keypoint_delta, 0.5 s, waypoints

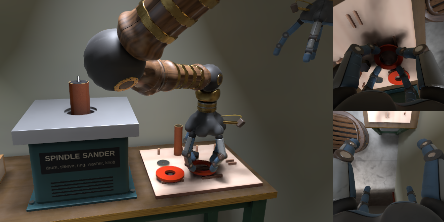R 494 93 982, -11 99 1, 51 5 86, 195, tips 0 -110 179, 109 0 179, 0 109 179, -109 0 179. L 131 432 849, 0 100 0, 63 0 -77, 70, tips 0 42 179, 45 0 179, -1 -48 179, -48 1 179. Base. Camera 475, 1 29 96, 100 -2 0

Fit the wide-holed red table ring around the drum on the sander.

R500500500t500500500m500500500 L396330491492499510510500488t500492497i487500496m500515496r512500497 B500500500
